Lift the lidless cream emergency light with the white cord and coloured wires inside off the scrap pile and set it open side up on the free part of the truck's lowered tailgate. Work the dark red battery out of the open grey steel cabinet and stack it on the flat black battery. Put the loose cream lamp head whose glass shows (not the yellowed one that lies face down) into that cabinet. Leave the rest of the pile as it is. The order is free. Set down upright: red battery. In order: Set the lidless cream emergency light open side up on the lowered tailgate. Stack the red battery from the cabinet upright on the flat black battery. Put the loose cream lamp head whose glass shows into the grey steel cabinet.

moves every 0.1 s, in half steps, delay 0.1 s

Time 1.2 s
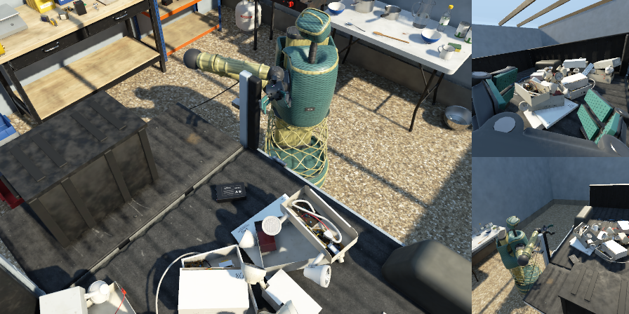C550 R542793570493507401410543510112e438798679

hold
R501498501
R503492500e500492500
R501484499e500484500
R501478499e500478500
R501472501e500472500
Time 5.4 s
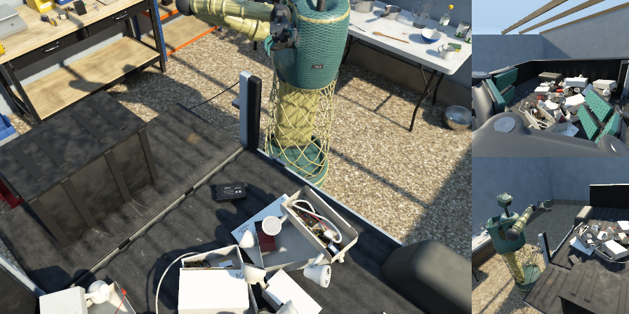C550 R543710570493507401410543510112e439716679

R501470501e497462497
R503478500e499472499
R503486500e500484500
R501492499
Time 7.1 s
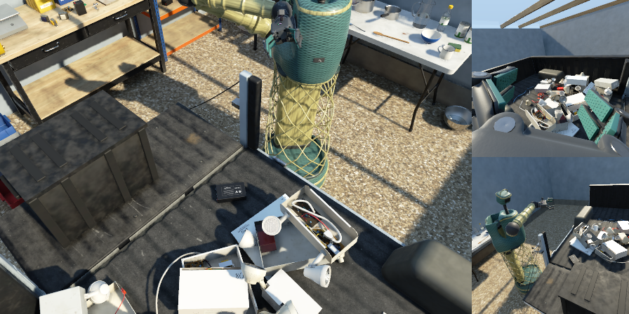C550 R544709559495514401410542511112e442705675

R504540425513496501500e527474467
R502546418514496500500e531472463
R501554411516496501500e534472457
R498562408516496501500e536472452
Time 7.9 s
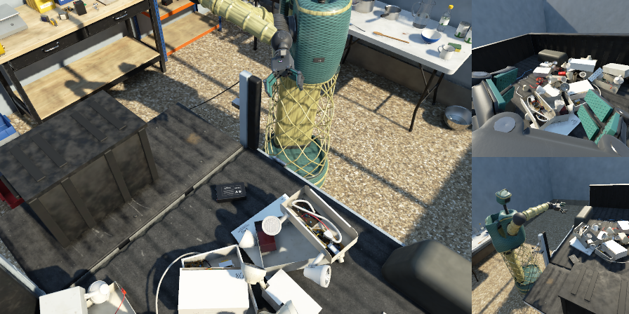C550 R543735518499537407408537515112e459691652

R480590398514496503500e555482433
R475594400514496503500e560484430
R473596403513494504500e563488427
R471596407511494506500e566494425
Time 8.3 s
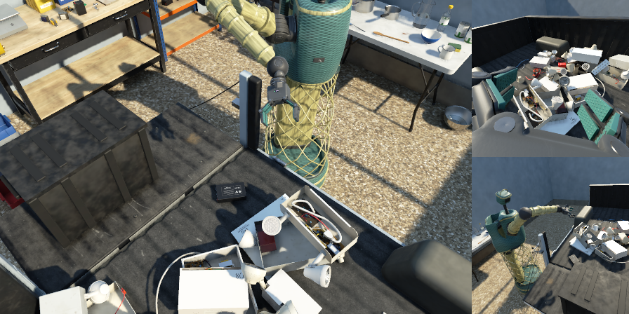C550 R538756496501547412407533516112e472688637

R468594410510494507500e569500425
R468590413510492507500e572506422
R470586417509492508500e573510423
R474582421507490510500e576516423
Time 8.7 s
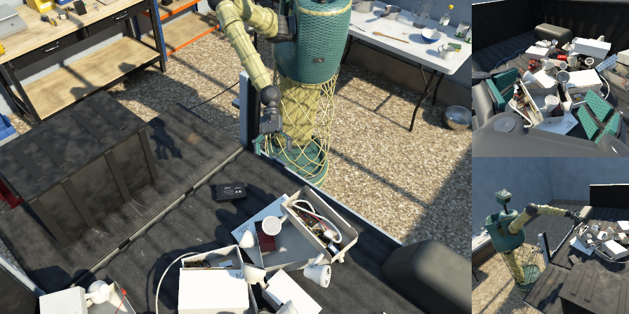C550 R531776476504554416405527513112e488688620

R478576425507488510500e576524426
R484568428506488511500e576530429
R491562432504486510500e579534432
R498556436504484510500e577538436
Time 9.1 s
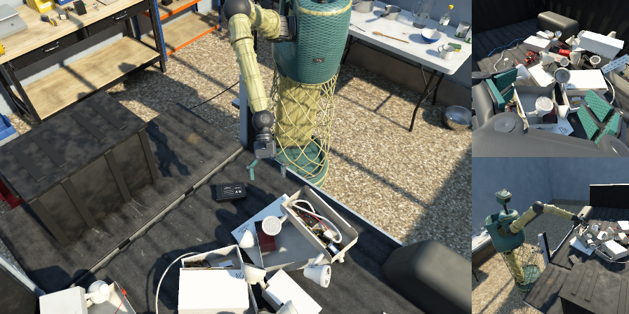C550 R526793459507559420402519505112e506695604

R507548439503484511500e575542439
R518542442503482511500e573544443
R529538447503480511500e572548447
R539534452503478511500e572550453
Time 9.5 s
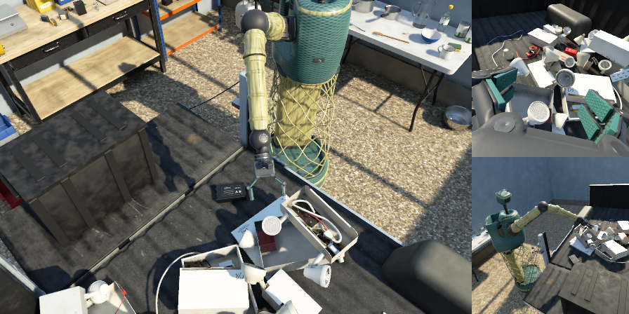C550 R528803448513562423401513494112e519701594

R546532456501478510500e570550457
R555526461501478510500
R562524466501478510500
R566524473503478508500e561548473
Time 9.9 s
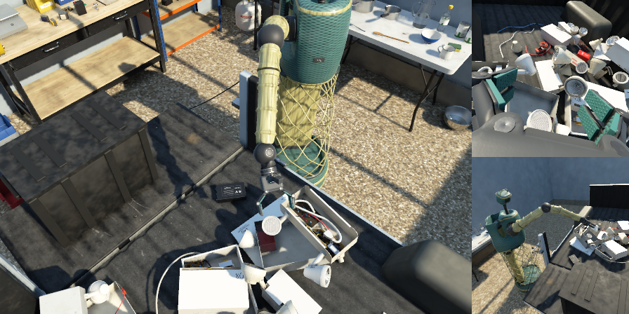C550 R537810438521565427403506477112e535712584

R568524477504478507500e563548476
R572520481503478506500e556544480
R571518485503480506500e548540483
R568516491501480507500e545536486
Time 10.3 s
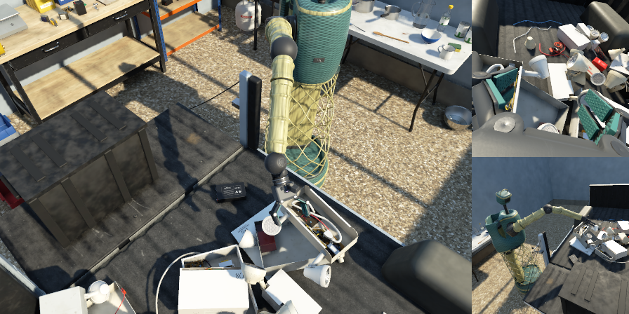C550 R552815432529568433408502461112e548723579

R564516493503482506500e541536490
R558514495501484504500e535532490
R552512498503486503500
R545508500503490503500
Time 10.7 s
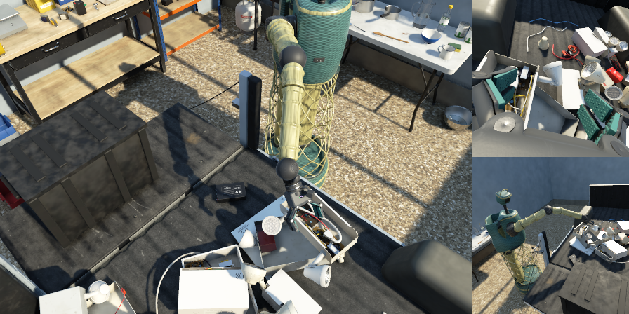C550 R568820431536572440415498447112e559732576

R538508501501492501500
R527506501501492501500
R514502500
R506502500
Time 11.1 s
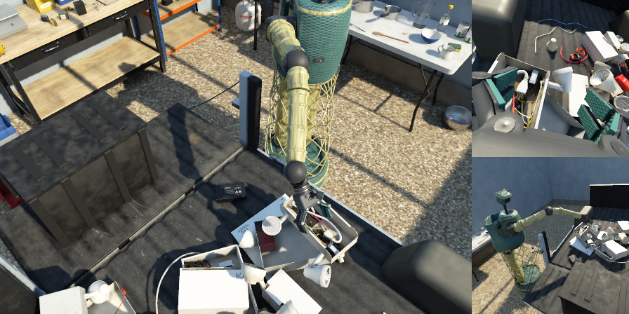C550 R575821431538573443418498442112e561735575

R501500501
hold
hold
R500502500500500500460
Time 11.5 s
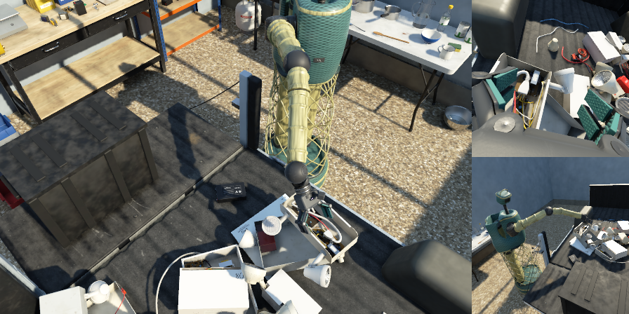C550 R575821431539573444419498442112e561735575

R501516499500500500460e506516494
R500534497501500499460
R501546496506498497460
R501548493506498497463
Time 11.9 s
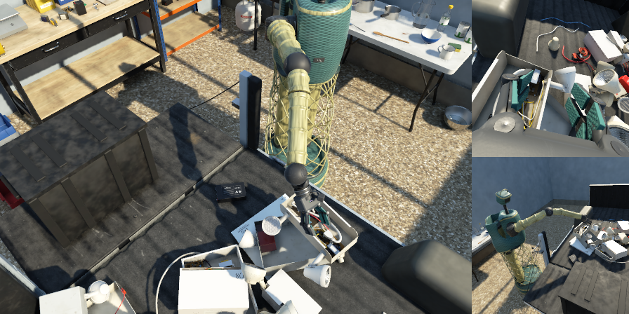C550 R575825430539573444419499442067e562739574

R500552494504500499500
R501550496503500497500
R503544497
R503544497
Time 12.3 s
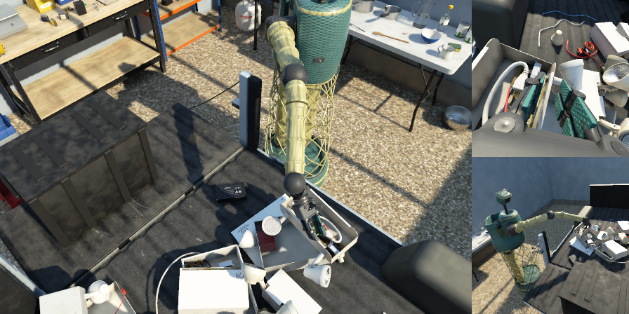C550 R576838429541575448419503441030e560753571

R504544499
R504542499
R503540500
R503532500
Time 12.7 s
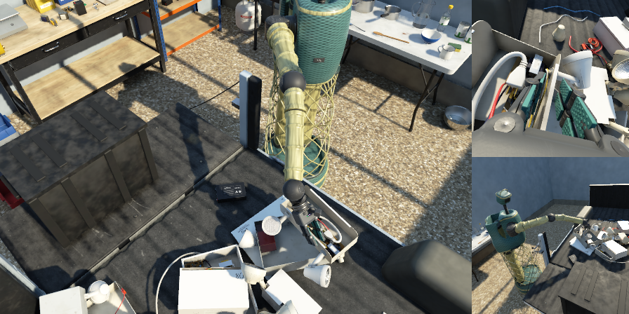C550 R576846429541575448419503441030e559760571

R501520499
hold
hold
R501498501500500500470
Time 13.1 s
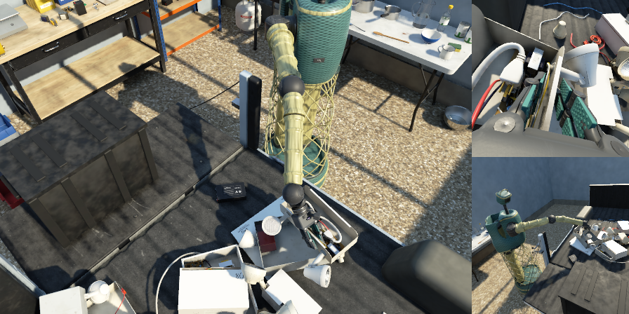C550 R576851428541574448419503441030e558764571

hold
hold
hold
hold
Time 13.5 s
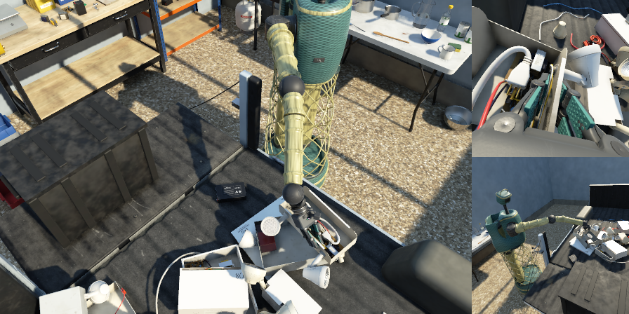C550 R577851428542574448419504441016e558764571

hold
R501480501
R500462503
R501434501
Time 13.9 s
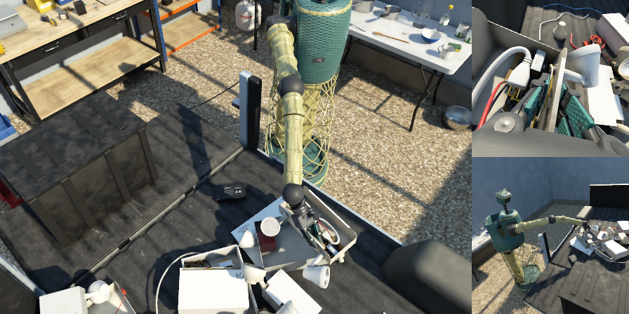C550 R577850428541575448419504442016e559762571

R500416503499500501500
R501406504
R500406508
R499410507e510452507
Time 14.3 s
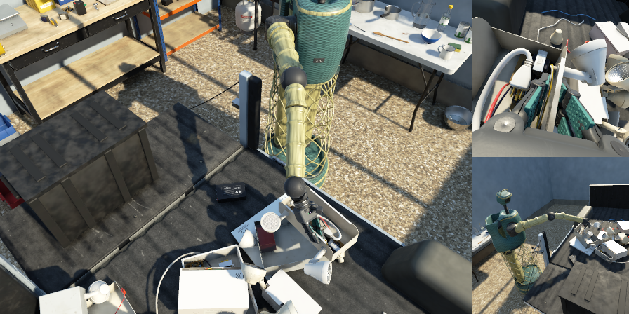C550 R577837428540574446419502442015e560751572

R499418504
R501432504
R501448504
R500468506
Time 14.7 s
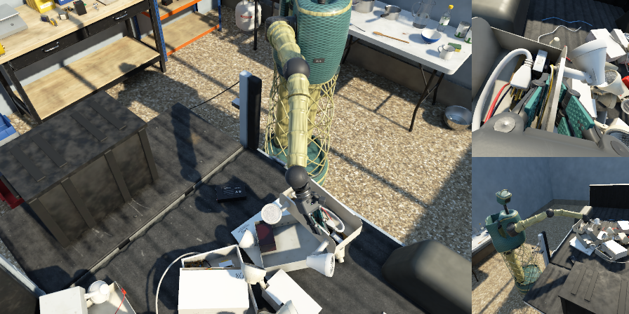C550 R576821428540574447419502442015e562741574

hold
hold
R500490506506500497500
hold
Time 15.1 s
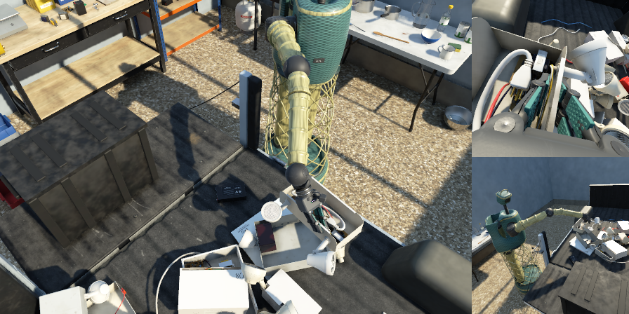C550 R576820428540574446419502441015e562740574

hold
R501486507504500499500
hold
R492488514506494497500
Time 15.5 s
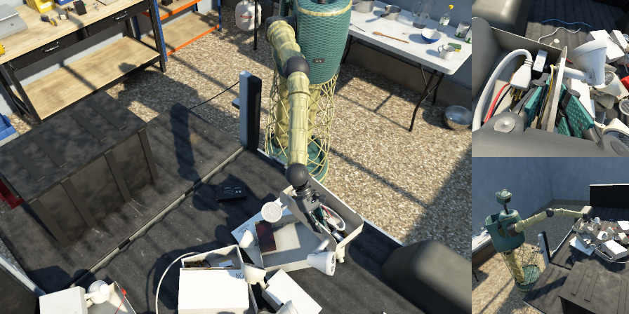C550 R577820428541574447419503441015e562741574

R476490527504486499500
R458488543504476499500
R447486554504470499500
R441486563504466499500
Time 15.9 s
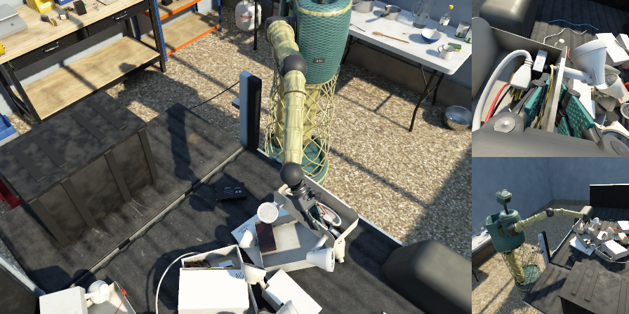C550 R572820432547575452426503433015e556738574

R441486563503466500500
R442488561504466501500
R442488561504466501500
R440488561503466500500
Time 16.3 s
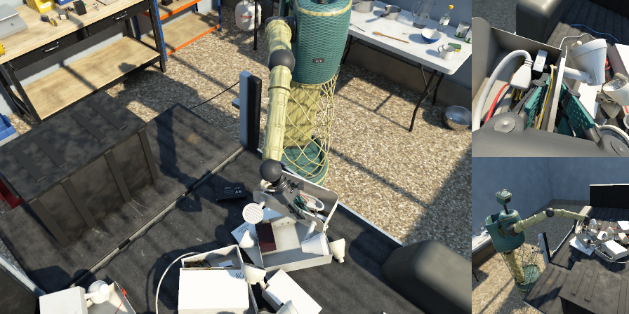C550 R558819446559575469451502413015e541733576

R440488561503464500500
R441488563504464501500e466500506
R442490561504466501500
R444490560504466501500
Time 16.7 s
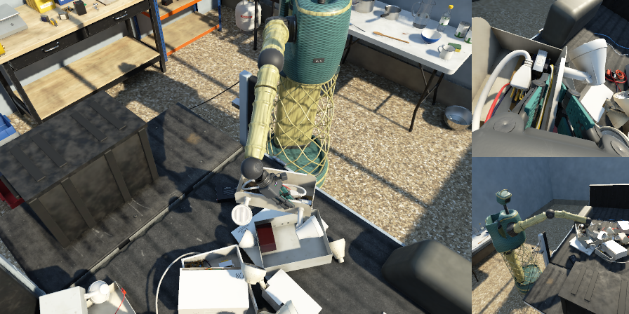C550 R547819457565574484474502403015e534733577

R442490561504466501500
R440490561501466501500
R440488561501466501500
R442488561503464503500
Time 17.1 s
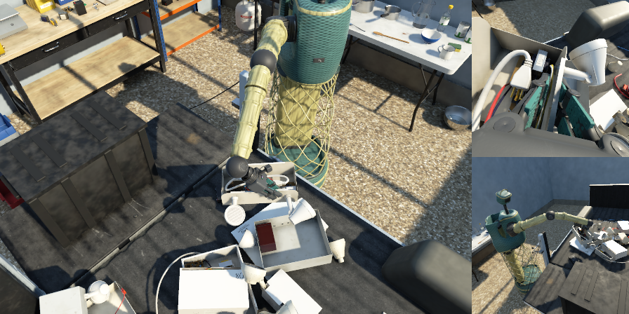C550 R532819471567574505506501400015e524735578

R442488561503464503500
R442490561503466503500
R441488560501466504500
R440488561501464504500
